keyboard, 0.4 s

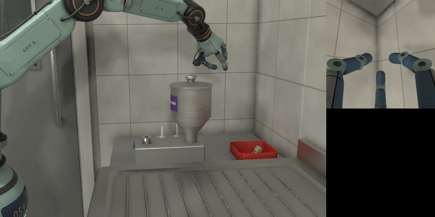R 211 102 1242, 49 68 54, -39 -39 84, 34, tips 0 -25 146, 22 13 146, -21 12 147. Base. Camera 412, 0 21 98, 100 1 0

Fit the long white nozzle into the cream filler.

> a73 f57 w24 k5 e10 j9 x1
